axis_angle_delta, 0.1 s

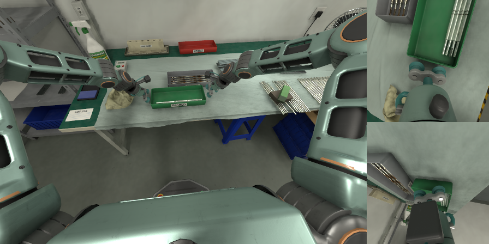R 641 -207 55, 37 34 -86, -92 -1 -40, 40. L 640 142 55, 38 -33 -86, -92 0 -40, 40. Camera 120 -7 554, 54 -6 -84, -10 -99 0

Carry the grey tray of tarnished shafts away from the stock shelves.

right position: 2.0 -2.0 2.8; rotation: -0.25 -0.64 -0.73 0.4
left position: 2.2 -1.2 2.8; rotation: 0.56 0.50 -0.65 0.1
